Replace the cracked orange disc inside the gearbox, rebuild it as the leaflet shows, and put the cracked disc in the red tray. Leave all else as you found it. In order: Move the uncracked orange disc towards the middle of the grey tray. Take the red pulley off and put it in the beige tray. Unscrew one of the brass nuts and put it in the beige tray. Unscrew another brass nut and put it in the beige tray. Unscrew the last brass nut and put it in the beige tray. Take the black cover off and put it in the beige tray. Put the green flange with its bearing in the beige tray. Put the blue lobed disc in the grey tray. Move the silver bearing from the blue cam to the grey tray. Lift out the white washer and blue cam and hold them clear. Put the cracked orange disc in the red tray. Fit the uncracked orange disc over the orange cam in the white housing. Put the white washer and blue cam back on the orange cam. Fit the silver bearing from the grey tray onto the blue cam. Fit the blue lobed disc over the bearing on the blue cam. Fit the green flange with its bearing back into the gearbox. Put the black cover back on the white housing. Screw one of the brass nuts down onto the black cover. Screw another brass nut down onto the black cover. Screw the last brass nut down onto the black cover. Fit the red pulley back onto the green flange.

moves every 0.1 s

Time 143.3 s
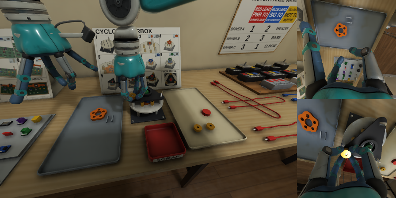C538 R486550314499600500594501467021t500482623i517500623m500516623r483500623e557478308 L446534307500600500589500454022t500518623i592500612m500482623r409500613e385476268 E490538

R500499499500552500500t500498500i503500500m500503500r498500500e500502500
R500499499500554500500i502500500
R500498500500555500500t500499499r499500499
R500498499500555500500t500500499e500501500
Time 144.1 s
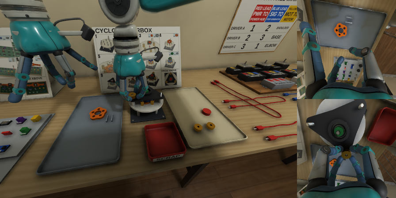C538 R487550314500600500453500412026t500480622i520500623m500520623r480500622e558479308 L446533307500600500589500454022t500518623i592500612m500482623r409500613e385476268 E490538

R500498499500556501500
R500498499500555500500t500499501i501500500m500501500
R500499499500555500500r499500500
R500499499500556500500
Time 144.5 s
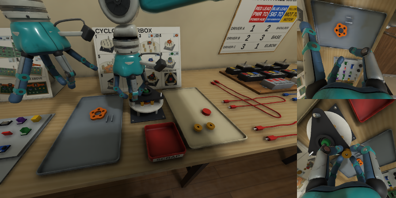C538 R486550314500600500403500476028t500479623i521500623m500521623r479500623e558481308 L446533307500600500589500454022t500518623i592500612m500482623r409500613e385476268 E490538

R500499499500555500500e499501500
R500498499500555501500
R500498499500556501500
R500499499500555500500
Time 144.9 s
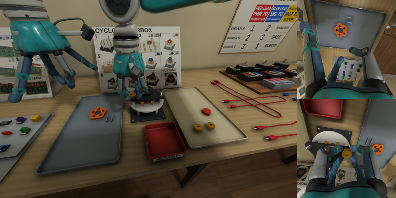C538 R486549314500600500417499556029t500479623i521500623m500521623r479500623e558482308 L446533307500600500589500454022t500518623i592500612m500482623r409500613e385476268 E490538

R500499499500555500500
R500499499500556500500
R501498499500556501500
R501498500500555501500e501502500
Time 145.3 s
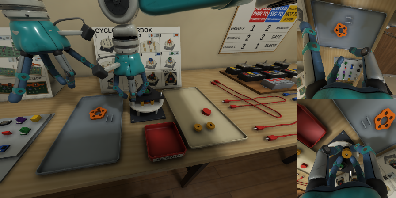C538 R487549314500600500486500599029t500479623i521500623m500521623r479500623e559485307 L446533307500600500589500454022t500518623i592500612m500482623r409500613e385476268 E490538

R500499500500556500500
R500499499500555500500
R500499499500555501500
R500498499500551501500
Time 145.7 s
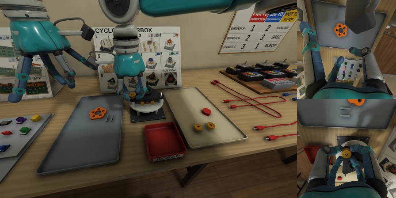C538 R487550314500600500564500577029t500479623i521500623m500521623r479500623e559487307 L446533307500600500589500454022t500518623i592500612m500482623r409500613e385476268 E490538

R500498499500533500500
hold
hold
hold
